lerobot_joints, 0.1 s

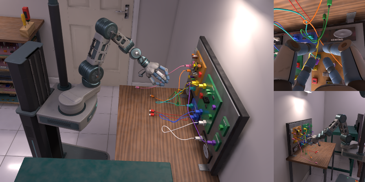R joints -66 13 16 127 47 0 -1, 565 320 199, 82 -12 -55, 49 65 58, 31, tips 0 -24 158, 24 0 158, 0 26 158, -25 0 157. Torso joints 581. Base. Camera 528 -918 1068, -9 78 -62, 98 18 9
{"j1.pos": -65.7, "j2.pos": 13.1, "j3.pos": 16.2, "j4.pos": 127.3, "j5.pos": 46.7, "j6.pos": 0.1, "j7.pos": -1.1, "grip.pos": 19, "thumb_x.pos": 0.0, "thumb_y.pos": -24.5, "thumb_z.pos": 157.8, "index_x.pos": 24.1, "index_y.pos": 0.0, "index_z.pos": 157.7, "middle_x.pos": 0.0, "middle_y.pos": 25.6, "middle_z.pos": 157.6, "ring_x.pos": -25.4, "ring_y.pos": 0.0, "ring_z.pos": 156.9, "t1.pos": 580.9, "forward.pos": 0.0, "left.pos": 0.0, "turn_left.pos": 0.0}

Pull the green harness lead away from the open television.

{"j1.pos": -67.1, "j2.pos": 13.5, "j3.pos": 25.1, "j4.pos": 124.5, "j5.pos": 52.6, "j6.pos": -5.1, "j7.pos": 6.0, "grip.pos": 19, "thumb_x.pos": 0.0, "thumb_y.pos": -24.5, "thumb_z.pos": 157.8, "index_x.pos": 24.6, "index_y.pos": 0.0, "index_z.pos": 157.7, "middle_x.pos": 0.0, "middle_y.pos": 26.3, "middle_z.pos": 157.4, "ring_x.pos": -26.3, "ring_y.pos": 0.0, "ring_z.pos": 157.4, "t1.pos": 580.9, "forward.pos": 0.0, "left.pos": 0.0, "turn_left.pos": 0.0}
